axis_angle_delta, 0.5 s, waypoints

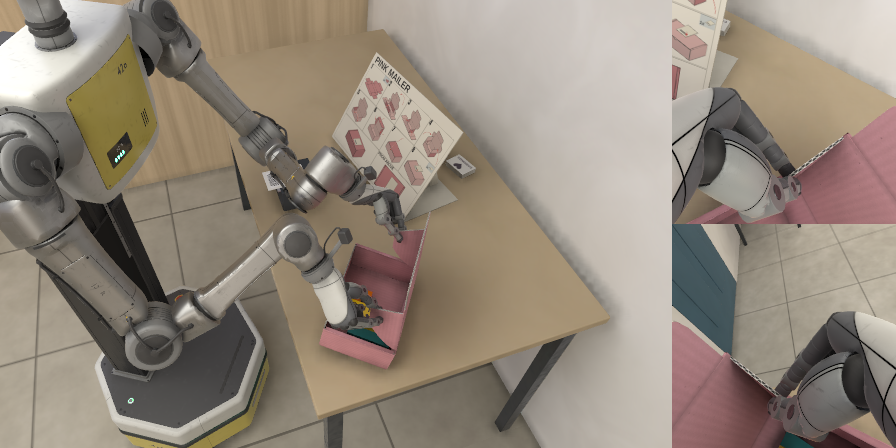R 666 -146 990, 63 40 -67, 22 -91 -34, 0, tips 18 47 132, 17 65 137, 7 49 67, -11 46 60. L 683 64 988, 55 -50 -67, -37 -87 34, 0, tips 17 -43 133, 17 -60 136, 7 -48 68, -12 -47 60. Base. Camera 706 -698 1884, -14 64 -75, 98 22 0

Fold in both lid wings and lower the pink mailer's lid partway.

right position: -2.3 1.1 -0.9; rotation: 0.38 -0.07 0.92 3.3; gripper: 0.0; thumb: 0.5 3.5 -2.1; index: 1.1 -4.9 -2.9; middle: 0.0 0.0 0.0; ring: 0.0 0.0 0.0
left position: -2.4 -0.7 -1.1; rotation: -0.35 -0.03 -0.94 4.3; thumb: 0.5 -3.6 -2.1; index: 1.0 4.6 -2.8; middle: 0.0 0.0 0.0; ring: 0.0 0.0 0.0
base: 0.0 0.0 0.0
